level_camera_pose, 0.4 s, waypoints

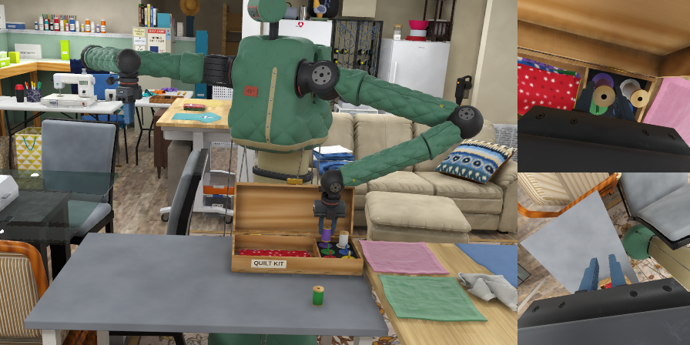R -455 363 1876, 0 100 0, 23 0 97, 20. L 285 732 1795, 0 98 21, 100 0 2, 33. Base. Camera 836, 1 28 96, 100 -5 0
R386591719500600500523500597020 L571683699500598521600500502033 B500500500

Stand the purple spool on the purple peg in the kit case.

L571685699500598521600500503029
